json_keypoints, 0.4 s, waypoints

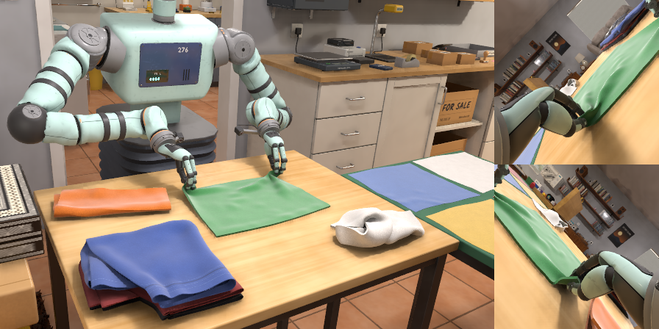R 442 -83 825, 41 7 -91, 90 16 42, 1, tips 13 35 103, 17 48 105, 4 47 104. L 443 177 824, 41 -7 -91, -89 15 -42, 3, tips 13 -34 103, 18 -50 105, 3 -49 105. Base. Camera 1412 -520 1311, -79 49 -37, 51 86 6
{"right": {"points": [393.0, -91.6, 933.7, 433.0, -84.6, 820.3, 451.5, -81.3, 828.9], "thumb": [13.3, 34.6, 103.1], "index": [17.5, 48.4, 105.5], "middle": [3.9, 47.4, 104.2]}, "left": {"points": [393.2, 185.9, 932.5, 432.7, 178.8, 818.8, 453.2, 175.3, 828.5], "thumb": [13.3, -33.8, 102.9], "index": [18.1, -49.9, 105.2], "middle": [3.1, -48.8, 105.1]}, "base": [0.0, 0.0, 0.000]}

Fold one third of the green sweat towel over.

{"right": {"points": [395.5, -91.3, 936.6, 420.9, -86.8, 817.5, 459.0, -80.1, 833.2], "thumb": [12.8, 22.2, 104.5], "index": [17.5, 55.8, 105.1], "middle": [3.6, 55.5, 105.5]}, "left": {"points": [396.2, 185.8, 935.7, 420.1, 181.4, 816.1, 460.5, 174.6, 832.6], "thumb": [12.3, -20.9, 104.5], "index": [18.0, -57.2, 105.1], "middle": [3.1, -56.4, 104.8]}}
